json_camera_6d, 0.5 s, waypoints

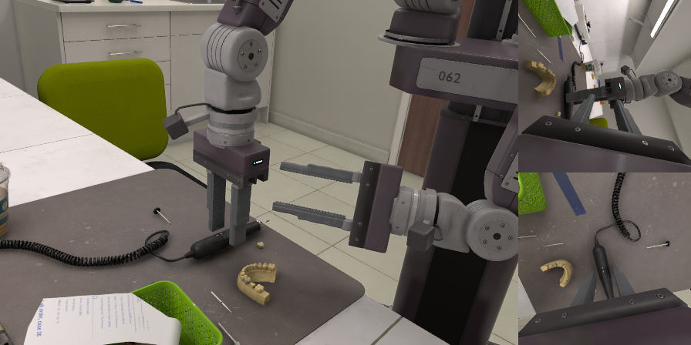R -48 84 671, -7 91 42, -68 -35 64, 38. L 37 20 611, -96 -19 21, 18 -98 -6, 44. Camera 393, 7 -91 -42
{"right": {"position": [-0.048, 0.084, 0.671], "rotation": [-0.727, 0.244, -0.642, -0.683, -0.347, 0.643], "gripper": 0.038}, "left": {"position": [0.037, 0.020, 0.611], "rotation": [-0.215, 0.016, -0.976, 0.184, -0.981, -0.057], "gripper": 0.044}}

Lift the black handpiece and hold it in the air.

{"right": {"position": [-0.049, 0.099, 0.677], "rotation": [-0.732, 0.236, -0.639, -0.677, -0.349, 0.648], "gripper": 0.038}, "left": {"position": [0.037, 0.020, 0.611], "rotation": [-0.215, 0.016, -0.977, 0.185, -0.981, -0.057], "gripper": 0.044}}
